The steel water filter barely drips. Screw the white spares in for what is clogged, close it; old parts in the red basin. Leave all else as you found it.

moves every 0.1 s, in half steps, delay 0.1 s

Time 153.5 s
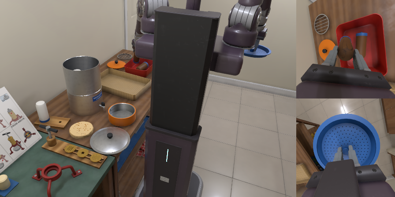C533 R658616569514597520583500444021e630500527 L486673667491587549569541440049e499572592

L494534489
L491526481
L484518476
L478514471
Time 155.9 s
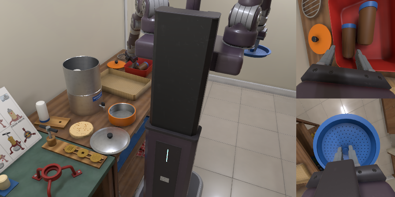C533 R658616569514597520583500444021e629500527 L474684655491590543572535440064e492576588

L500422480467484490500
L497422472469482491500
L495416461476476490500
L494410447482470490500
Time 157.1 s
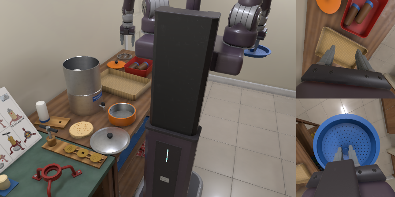C533 R658616569514597520583500444021e629500527 L471633625498600505599502489064e487518582

L496446455491476496500e501460468
L496464468493484497500
L499482482496492498500
hold
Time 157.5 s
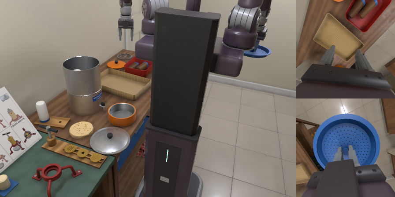C533 R658616569514597521583500444021e629501526 L470624617500600501600500504064e487511577

hold
hold
B499500500
B492500500
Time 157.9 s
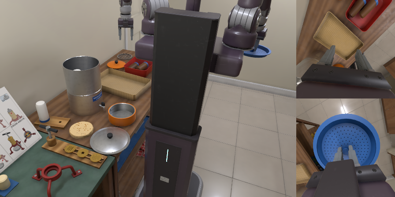C533 R658616569514597520583500444021e629501526 L470624617500600500600500505064e487511577

B478501500
B462501499
B450501499
B444501499
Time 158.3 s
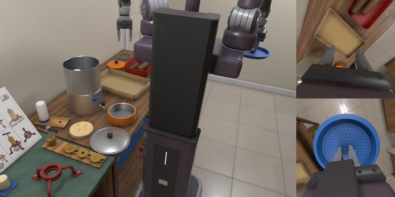C533 R655616560514597520582500443021e623500512 L466624608500600500600500504064e481511563

B442502499
B447502499
B457501499
B472500500
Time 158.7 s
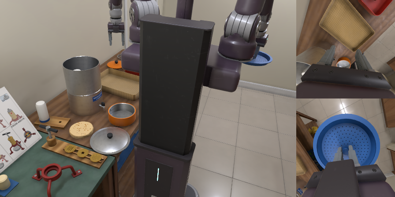C533 R645615536514597521582500443021e615501492 L456623585500600501600500504064e473512544

B487500500
hold
hold
hold
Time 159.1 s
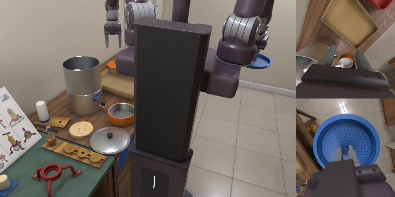C533 R643616532514597521582500443021e614501489 L455624581500600500600500504064e472512541

L498496495
hold
hold
hold
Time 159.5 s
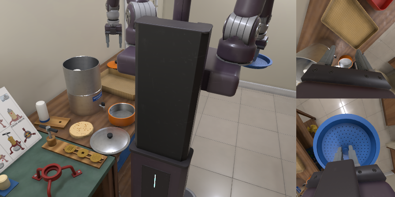C533 R643615532514597520582500443021e613501489 L455623581500600500600500504064e472511540

hold
L482496481500492500500
L458494456500484500500
L436494436500478500500
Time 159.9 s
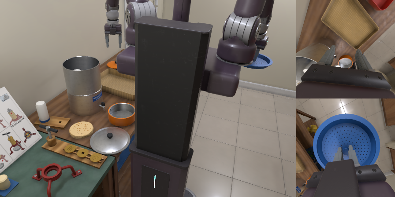C533 R643616533514597520582500443021e614501489 L454623580500600500600500506064e471511540

L425494425500474500500
L422496422499470502500
L422498422499470502500
L422500422497470501500
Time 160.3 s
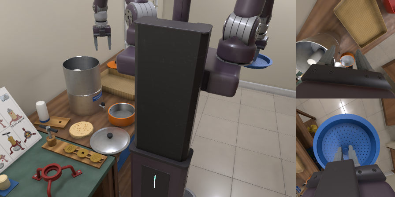C533 R643615532514597520582500443021e613501489 L439623566500600501597500525064e462508532

L420498423499468502500
L421498421499468502500
L419498420500468500500
L419498420500470500500
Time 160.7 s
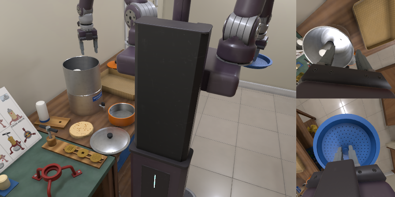C533 R643616532514597520582500443021e614501489 L422623550500600500589500546064e452508522

L419496420499470502500
L422496422497470501500
L422498422499472502500
L421498421499472502500
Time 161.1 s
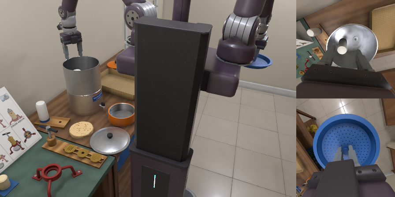C533 R643616532514597520582500443021e614501489 L405623533501600501576499565064e442509512

L421496421499474502500
L421498421497474501500
L421498421497476501500
L421502421499478502500
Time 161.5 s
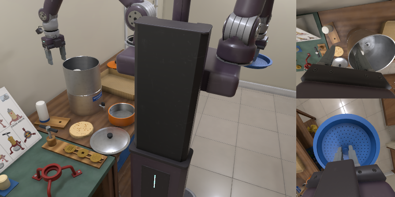C533 R643616532514597520582500443021e614501489 L387623515501600500560499580064e432515500

L423508424499478502500
L433532433499482502500
L445560446499486502500
L466586466499492502500
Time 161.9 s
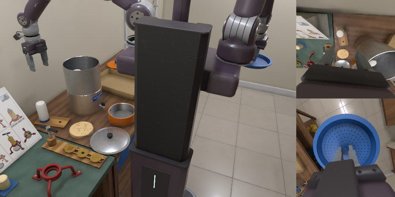C533 R643615532514597520582500443021e614501489 L372628500501600500548499588064e423528492

L485602485499496502500
L495606496
L500604500
L502592501
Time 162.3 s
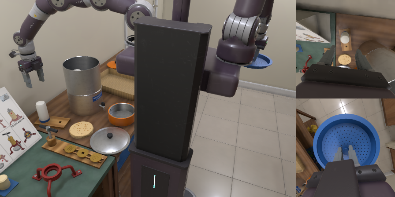C533 R643615532514597520582500443021e614501489 L368646497501600500545499589064e420542491

L501578503
L499560502
L500544500
L502526501
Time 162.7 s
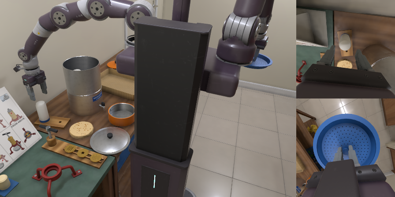C533 R643615532514597520582500443021e614501489 L368664497501600500545500589064e419560491

L502512501
hold
hold
hold
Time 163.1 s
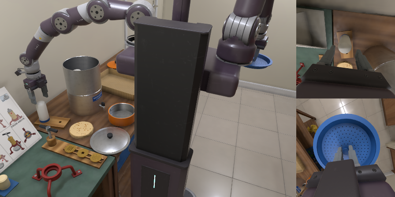C533 R643615532514597520582500443021e614501489 L368667497500600500545500589064e419562491

hold
hold
L502498501
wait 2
L503498499
hold
L501500498
L502516496
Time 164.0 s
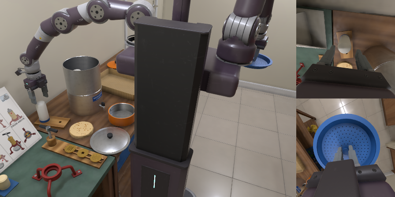C533 R643615532514597520582500443021e614501489 L368667497500600500545500589064e419562491

L500534494
L502542496
L501538498
L503522499
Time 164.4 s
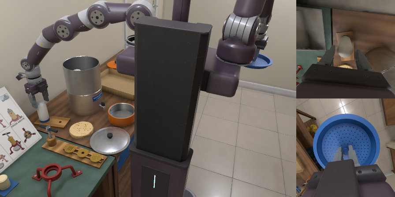C533 R643615532514597520582500443021e614501489 L368675497500600500545500589064e420572491

hold
hold
L501498498499498502479
hold
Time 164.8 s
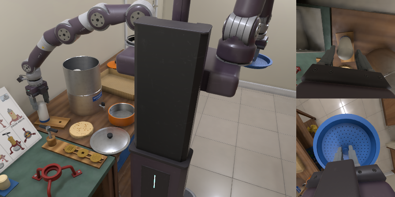C533 R643616532514597520582500443021e614501489 L368676497500600500545500589064e421573491

L502498501500500500500
hold
hold
hold
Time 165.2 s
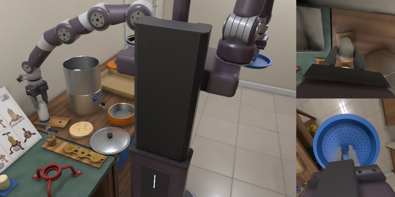C533 R643615532514597520582500443021e614501489 L368676497500600500545500589049e421573491

L501498498
hold
L501498498500500500490
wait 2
L503478499
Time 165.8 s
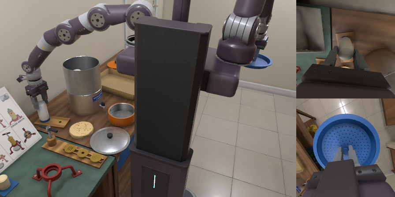C533 R643615532514597520582500443021e614501489 L368676497500600500545500589049e421573491

L503454499
L502426501
L506408502
L510392507500502500500
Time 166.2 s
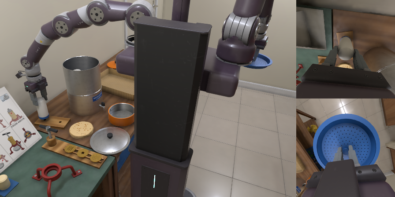C533 R643615532514597520582500443021e614501489 L368666497500600500545500589049e419557491

L517388511500504500500
L525388519500506500500
L529390523501508498500
L534390527501508498500
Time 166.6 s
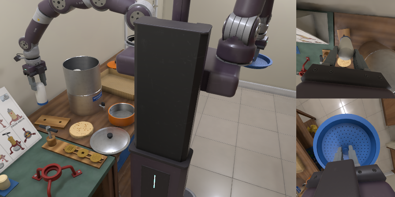C533 R643615532514597520582500443021e614501489 L371646499499600500547501588049e421539492

L537392531501508498500
L537394531498508499500
L537394531498510499500
L538394533501510498500
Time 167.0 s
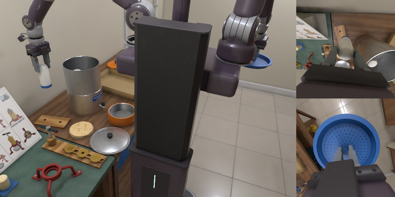C533 R643616532514597520582500443021e614501489 L379622507499600499553501585049e431515496

L541398537501512498500
L552416546501516498500
L566436558500520500500
L576464567500522500500
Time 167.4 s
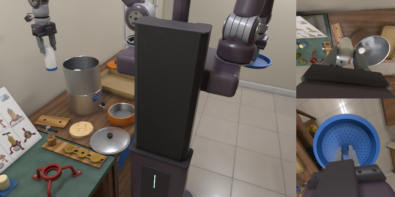C533 R643615532514597520582500443021e614501489 L389603516499600500561501579049e443501500

L582484574501526498500
L583494576501528498500
L585498575501530498500
L583498572501530498500
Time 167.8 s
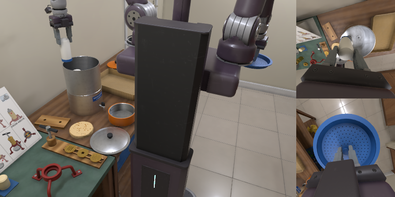C533 R643616532514597520582500443021e614501489 L405600532499600499575501566049e453496507

L576496567501528498500
L559496551500522500500
L539496532502516501500
L520496515503508499500
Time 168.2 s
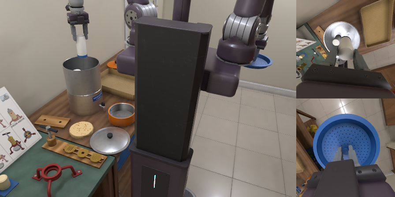C533 R643616532514597520582500443021e614501489 L419600544499600499586501552049e459494513

L508496506
hold
hold
hold
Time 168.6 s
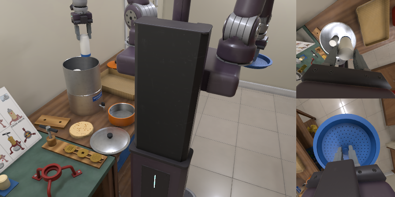C533 R643616532514597520582500443021e614501489 L421600546500600500587500550049e459494513

hold
R502498496
hold
L500496494
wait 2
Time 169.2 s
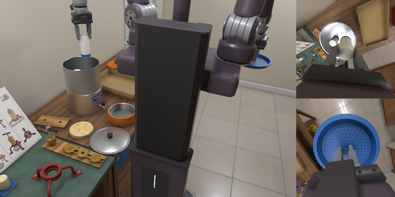C533 R643616532514597520582500443021e614501489 L421600546500600500587500550049e459494513

hold
L502518496
L502544496
L499570497
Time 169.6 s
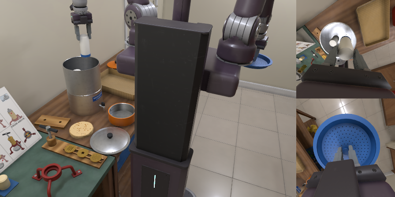C533 R643616532514597520582500443021e614501489 L421603546500600500587500550049e458497514

L499584497
L500592496
L500592496
L500586496
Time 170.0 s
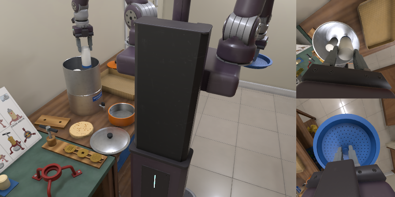C533 R643616532514597520582500443021e614501489 L420622545500600500587500550049e450509520

L502576496
L502558496
L502542494
L502520496
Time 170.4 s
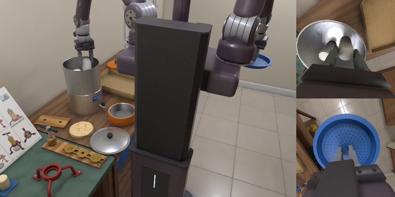C533 R643616532514597520582500443021e614501489 L420636545500600500587500550049e447517523

hold
hold
hold
L501500498
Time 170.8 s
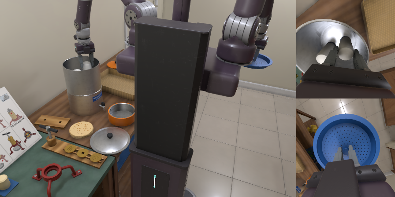C533 R643616532514597520582500443021e614501489 L421639545500600500587500550049e446520524

L501504498
L501506498
L501506498
L502504496
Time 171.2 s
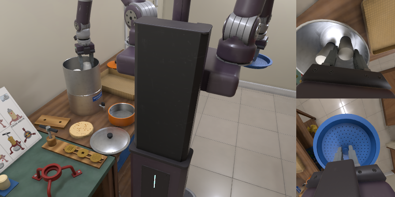C533 R643616532514597520582500443021e614501489 L420641545500600500587500550049e445521525

L502504496
hold
hold
hold
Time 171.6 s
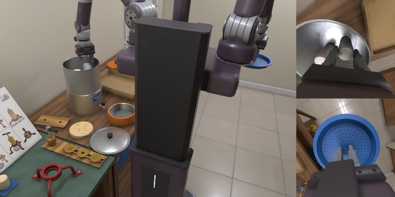C533 R643616532514597520582500443021e614501489 L420642545500600500587500550049e445522525

L502500496500530500500
L502500496500564500500
L500500496500588500500
L500500496499602502500
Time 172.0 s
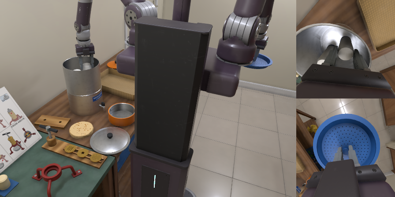C533 R643616532514597520582500443021e614501489 L420642545500600500598500522049e445522525

L501500498499608502500
L499500497499608502500
L499500497499608502500
L501500498499608502500
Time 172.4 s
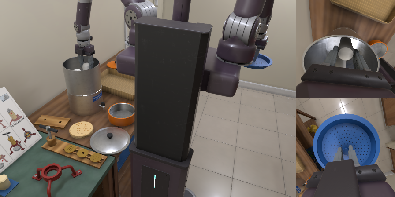C533 R643616532514597520582500443021e614501489 L420642545501600500585500447049e445522525

L501500498498608504500
L501500498499608502500
L501500498499608502500
L501500498499608502500
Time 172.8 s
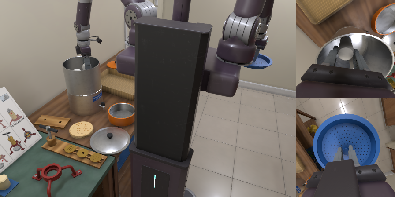C533 R643616532514597520582500443021e614501489 L420642546500600500531500405049e445522525

L501500498499608502500
L501500498499608502500
L502500496499606502500
L502500496499606502500
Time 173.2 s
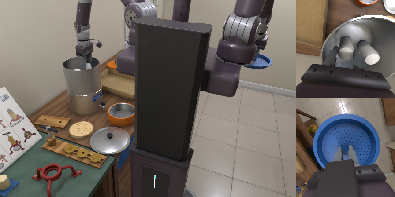C533 R643616532514597520582500443021e614501489 L420642546500600500454500411049e445522525

L502500496499608502500
L502500496499608502500
L502500496499608502500
L502500496498608504500
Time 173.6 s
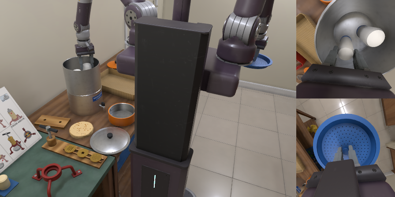C533 R643616532514597520582500443021e614501489 L420642546501600500402501480049e445522525

L502500496498608504500
L502500496500608504500
L502500496501608503500
L502498496501608503500
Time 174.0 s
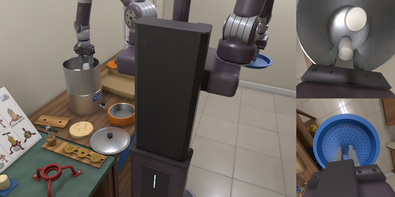C533 R643616532514597520582500443021e614501489 L421642546501600500417501555049e445523525

L502498496501608503500
L502498496501608503500
L500498496501608503500
L500498496501604503500
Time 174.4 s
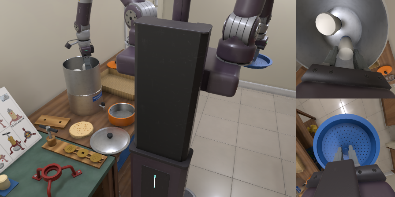C533 R643616532514597520582500443021e614501489 L421642546501600499481501598049e445523525

L500498496501580503500
L500498496502554501500
L502498496502528501500
hold
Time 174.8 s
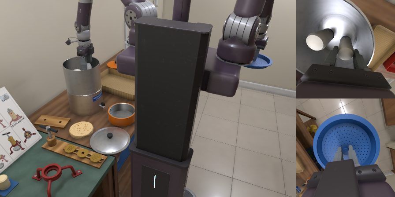C533 R643616532514597520582500443021e614501489 L421642546500600499531501595049e445522525

hold
L501500498502476501510
L501500498502450501509
L501500498503422499500
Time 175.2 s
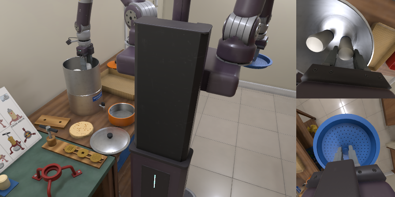C533 R643616532514597520582500443021e614501489 L421642545500600499523501597059e445523525

L501498498503402499500
L499498497500390500500
L499498497500390500500
L499498497502390501500
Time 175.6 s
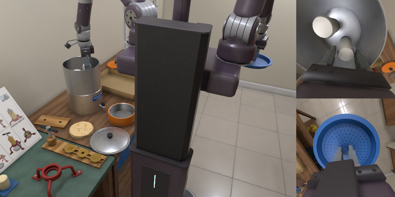C533 R643616532514597520582500443021e614501489 L420643546500600500454500589058e445523525

L501496498503390499500
L502496496501388498500
L502498496501390498500
L501498498500390500500
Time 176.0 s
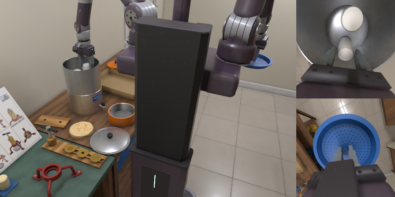C533 R643616532514597520582500443021e614501489 L420642545500600500404500527058e445523525

L501498498500390500500
L501498498501390498500
L502498496503390499500
L502498496502388501500
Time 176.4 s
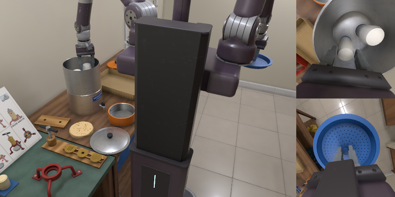C533 R643616532514597520582500443021e614501489 L420643546500600500414500449058e445523525

L502498496500390500500
L501498498501390498500
L501498498501390498500
L501498498503390499500
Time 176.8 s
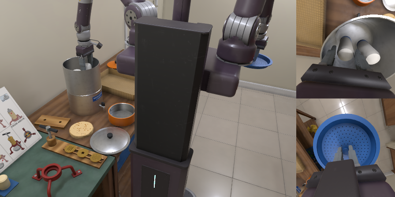C533 R643616532514597520582500443021e614501489 L420643546500600500478500402058e445523525

L502498496502390501500
L502498496500390500500
L501496498501394498500
L501496498501420498500
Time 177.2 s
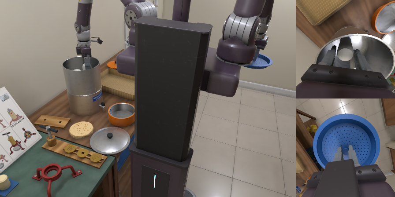C533 R643616532514597520582500443021e614501489 L420643546500600500555500417058e445523525

L502498496500452500485
L502498496502476501500
L501498498502496501500
L502498496500528500500
